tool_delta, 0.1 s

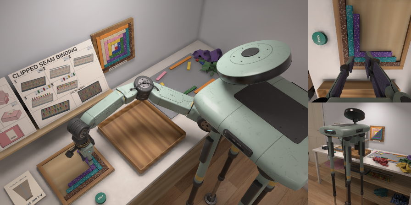R -294 1098 622, -1 100 0, -68 0 74, 29. Base. Camera 1203, 2 74 67, 100 -2 0

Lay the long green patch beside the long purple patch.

R445509495501499501500 B500500500
